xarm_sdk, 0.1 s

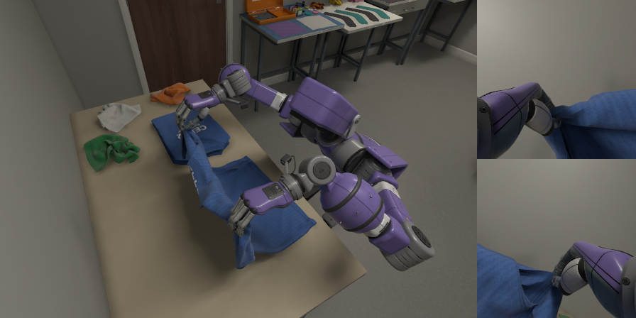R 612 -179 1123, 58 1 -82, 82 0 58, 0, tips 15 46 121, 19 58 125, 5 59 126, -13 53 122. L 633 203 1123, 58 0 -81, -81 0 -58, 0, tips 14 -46 121, 16 -60 125, 3 -57 124, -13 -53 122. Base. Camera 800 490 1697, -34 -59 -73, -88 48 2
right.set_servo_cartesian([611.7, -178.8, 1123.3, 144.6, -0.4, 90.1])
right.set_gripper_position(0)
right.move_thumb(15.3, 46.2, 120.7)
right.move_index(19.2, 58.4, 125.1)
right.move_middle(4.6, 58.7, 125.8)
right.move_ring(-12.7, 52.7, 121.9)
left.set_servo_cartesian([632.5, 202.7, 1123.0, -144.5, -0.2, -90.1])
left.set_gripper_position(0)
left.move_thumb(14.3, -46.1, 121.0)
left.move_index(16.1, -60.4, 125.5)
left.move_middle(3.1, -56.8, 124.2)
left.move_ring(-12.8, -53.3, 121.8)
base.move(0.0, 0.0, 0.0)

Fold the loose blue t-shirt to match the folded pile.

right.set_servo_cartesian([613.3, -179.0, 1155.0, 139.2, -0.3, 90.1])
right.move_thumb(19.6, 71.9, 106.4)
right.move_index(19.7, 37.0, 115.1)
right.move_middle(4.9, 46.0, 119.6)
right.move_ring(-12.7, 52.6, 121.9)
left.set_servo_cartesian([622.3, 206.4, 1155.7, -139.1, -0.2, -90.1])
left.move_thumb(19.4, -73.3, 105.1)
left.move_index(20.2, -36.1, 115.2)
left.move_middle(4.2, -48.5, 120.0)
left.move_ring(-12.8, -53.7, 121.7)
